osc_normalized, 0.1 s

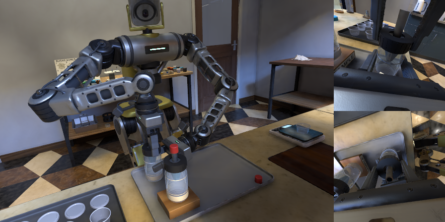R 372 -213 113, 0 0 -100, -98 19 0, 57. L 371 -218 59, -7 -98 -17, -100 7 0, 57. Base. Camera 890 -473 429, -80 51 -33, 56 83 -8

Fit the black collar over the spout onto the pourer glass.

[0.000, 0.000, 0.000, 0.000, 0.000, 0.000, -0.27, 0.000, 0.000, 0.000, 0.000, 0.000, 0.000, 0.14, 0.000, 0.000, 0.000]
